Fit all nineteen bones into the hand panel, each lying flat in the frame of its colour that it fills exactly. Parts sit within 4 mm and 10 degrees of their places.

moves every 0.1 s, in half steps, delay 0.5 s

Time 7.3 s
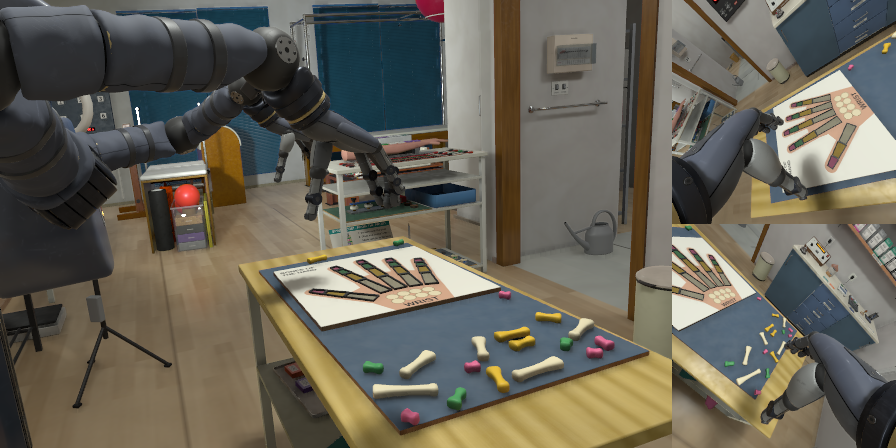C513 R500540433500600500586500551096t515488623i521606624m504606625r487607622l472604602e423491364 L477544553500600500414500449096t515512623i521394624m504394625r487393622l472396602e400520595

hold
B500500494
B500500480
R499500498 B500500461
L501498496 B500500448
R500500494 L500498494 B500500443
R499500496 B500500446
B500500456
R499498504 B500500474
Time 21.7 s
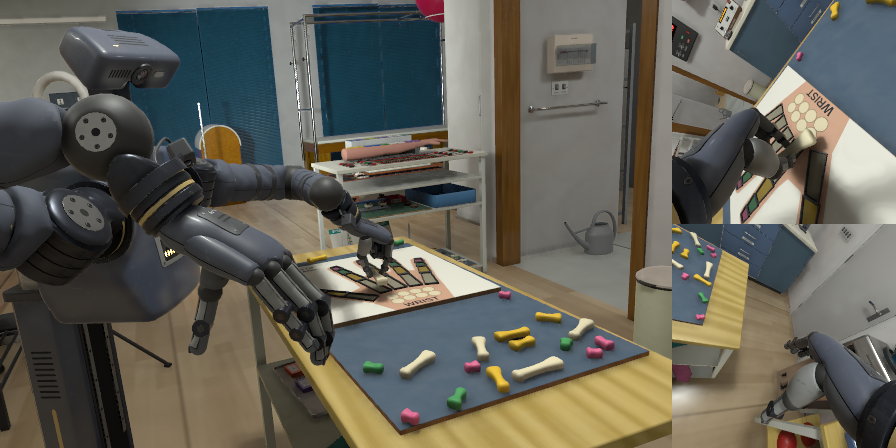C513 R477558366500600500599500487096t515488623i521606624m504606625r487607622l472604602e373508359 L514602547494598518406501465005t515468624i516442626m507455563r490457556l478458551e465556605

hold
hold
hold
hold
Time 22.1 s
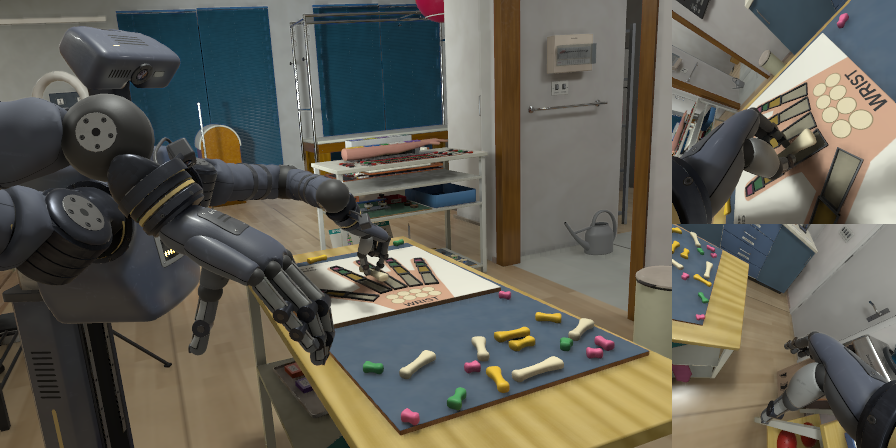C513 R477558366500600500599500487096t515488623i521606624m504606625r487607622l472604602e373509359 L513605555490598517413500450005t515468624i516442626m507455563r490457556l478458551e462556607

hold
L500510500499498498500
L501518502
L501520502498498499500
L500516500
L500512500500500500500
L500508500
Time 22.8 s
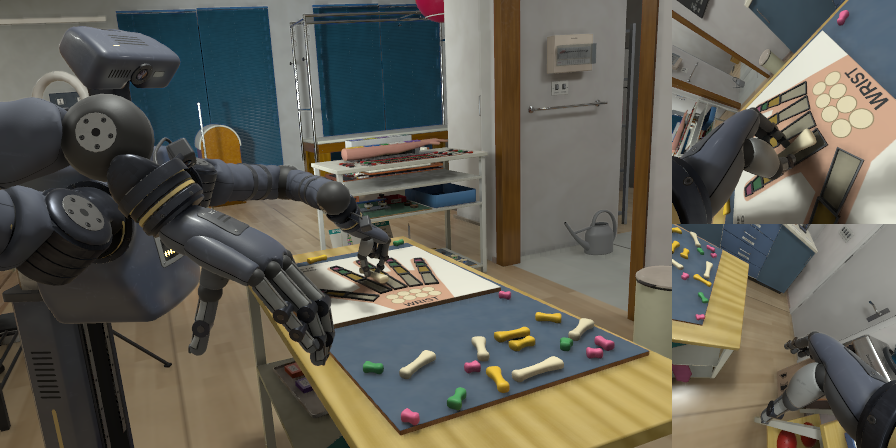C513 R477558366500600500599500487096t515488623i521606624m504606625r487607622l472604602e373508359 L514605555490598517413500450005t515468624i516442626m507455563r490457556l478458551e462557607

hold
hold
hold
hold
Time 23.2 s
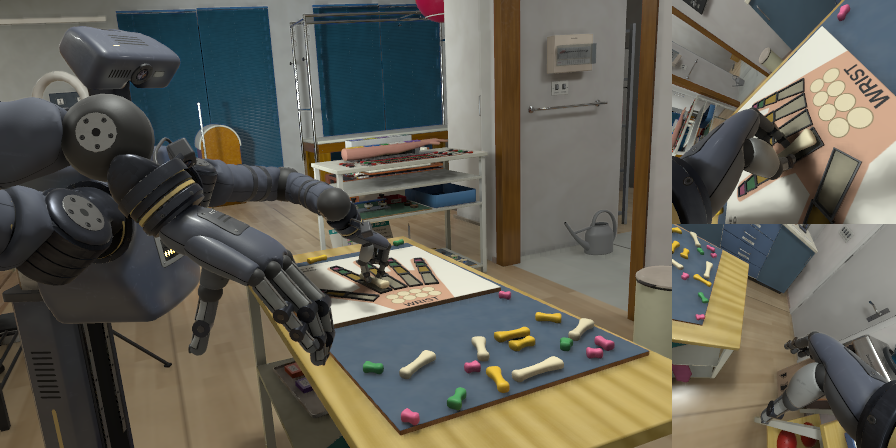C513 R477558366500600500599500487096t515488623i521606624m504606625r487607622l472604602e373508359 L514609555491598516414500449005t515468624i516442626m507455563r490457556l478458551e461558607

hold
Lt501494498i501506498
Lt500501500i500501500
L500498500t500502500i500498500
L500496500t500502500i500497500
L500492500t500503500i499496500
L500486500t500507500i499491500m500500502r500501502l500501501
L500476500i499490500m500499504r500503503l501503503
L499470498m500501504r500502506l500501504
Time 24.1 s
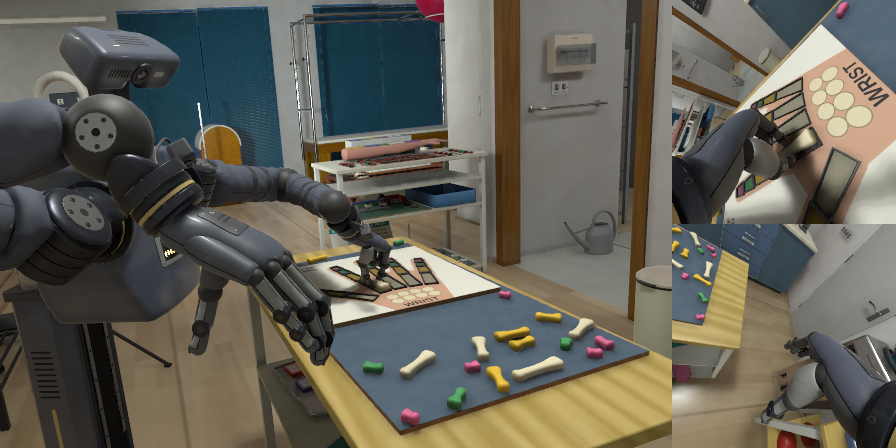C513 R477558366500600500599500487096t515488623i521606624m504606625r487607622l472604602e373509359 L514610555491598516414500449007t515469624i516441626m507455563r490457556l478458551e461558607

L505474488498502499500i500497499m500502507r500501504l500501503
L513480473498506499500m500502507l501501506
L525484451495512497500r500500502
L536488426493516496500m500500503r500500502e548506464
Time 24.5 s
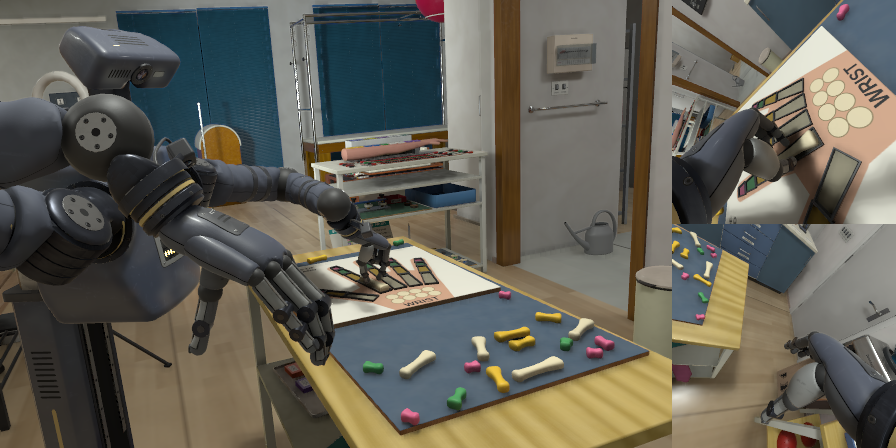C513 R477558366500600500599500487096t515488623i521606624m504606625r487607622l472604602e373508359 L514608555491598516414500449015t515474624i516434626m507455564r490458557l478459551e461557607

L545494407488520495500r500500502e556508451
L552496396488524493500r500500502e558514443
L553498392486524494500r500500502e555516439
L553500392486524496500r500500502e551510441
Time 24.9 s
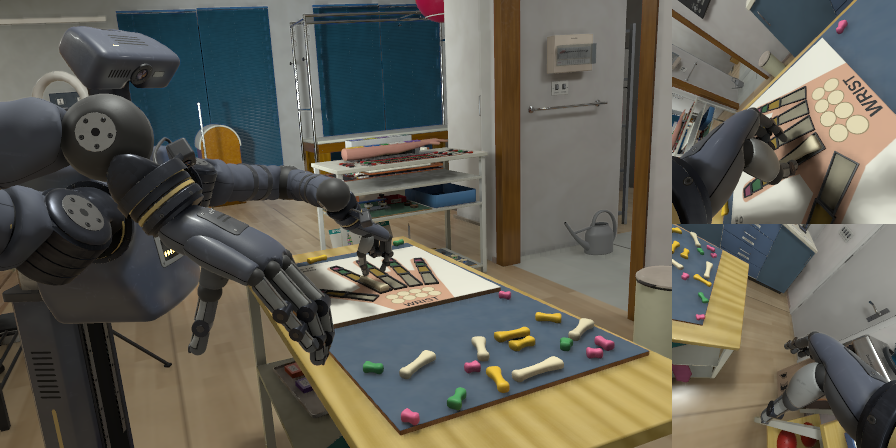C513 R476558366500600500599500487096t515488623i521606624m504606625r487607622l472604602e373508359 L516602550492599515412500452019t515477624i515429625m507457572r490460562l479461557e465557604

L553500392486524496500
L553500392484524495500
L555500391484524496500
L555500393484524496500
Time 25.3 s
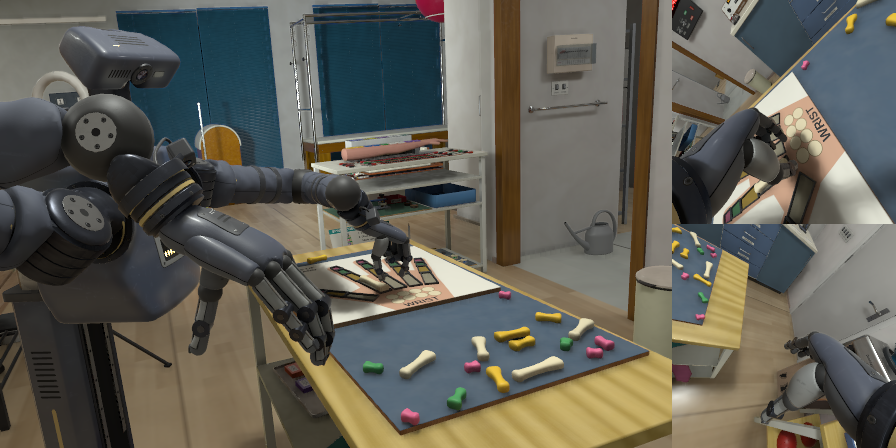C513 R477558366500600500599500487096t515488623i521606624m504606625r487607622l472604602e373509359 L526601529498600507406500467019t515477624i515429625m507457574r490460564l479461559e478560592

L555502393484524496500e531506430
L553508394485524498500e528506427
L548514404487522498500e521510431
L542520418487518500500e515512439
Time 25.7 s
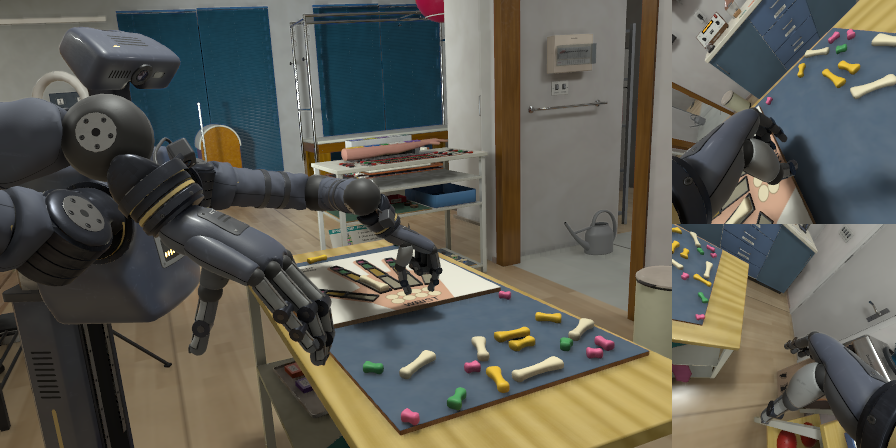C513 R477558366500600500599500487096t515488623i521606624m504606625r487607622l472604602e373509359 L537601504500600496401499485019t515477624i515429625m507457574r490460566l479461559e488562577

L531528444491512499500
L519532467493508498500
L509526487
L504516499
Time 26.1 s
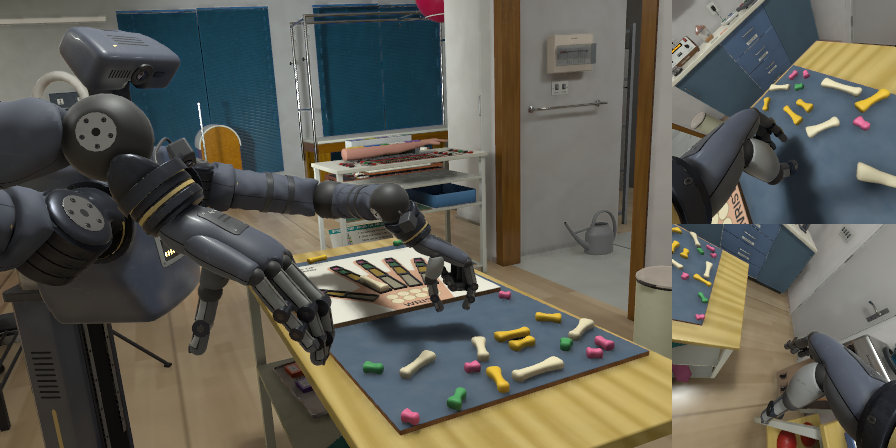C513 R477558366500600500599500487096t515488623i521606624m504606625r487607622l472604602e373509359 L549602480499599486400499503019t515477624i515429625m507457574r490460566l479461559e493564560

L500506500
L498502501500500500500
hold
hold
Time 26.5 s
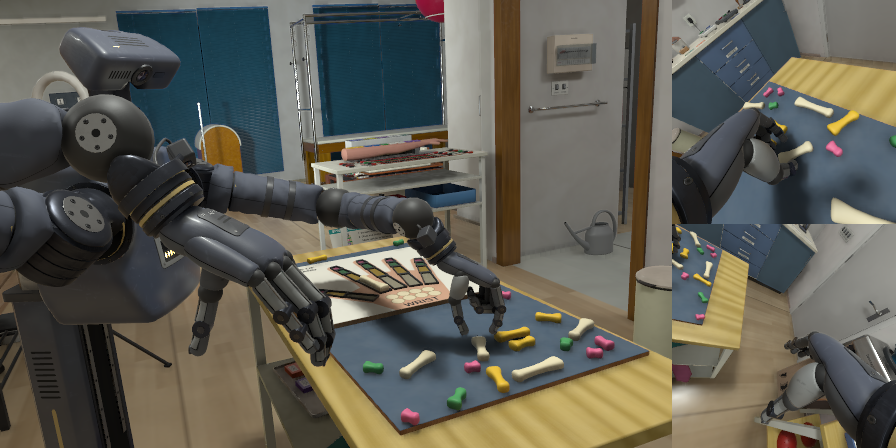C513 R477558366500600500599500487096t515488623i521606624m504606625r487607622l472604602e373509359 L554608468497598480401500512020t515477624i515429625m507457574r490460566l479461559e494567553

hold
L500512500500502500500t500495500i500503500
L500522500
L500522500t500495500i500503500
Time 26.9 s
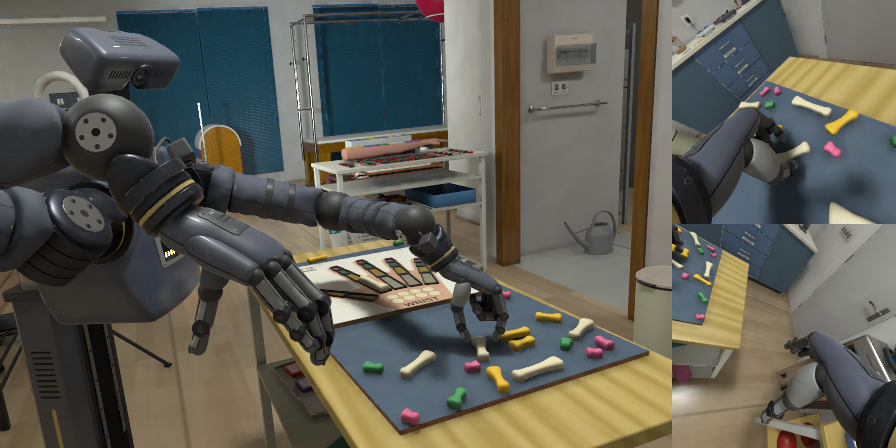C513 R477558366500600500599500487096t515488623i521606624m504606625r487607622l472604602e373509359 L554609468498598480401500512020t515477624i515429625m507457574r490460566l479461559e494568554

L500514500t500496500i500503500
Lt500496500i500503500
Lt500496500i500503500
Lt500496500i500503500
Lt500496500i500503500
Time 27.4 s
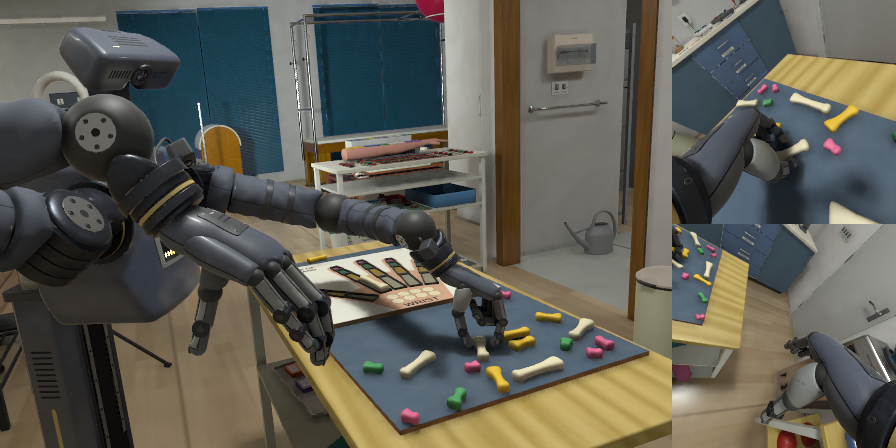C513 R477558366500600500599500487096t515488623i521606624m504606625r487607622l472604602e373509359 L554613468497598480401500513014t515473624i516432625m507457574r490460566l479461559e493569553

Lt500496500i500504500
Lt500496500
L500488500t500499500i499500500
L499472502500502500500t500495498i500504498m500500499r500500499
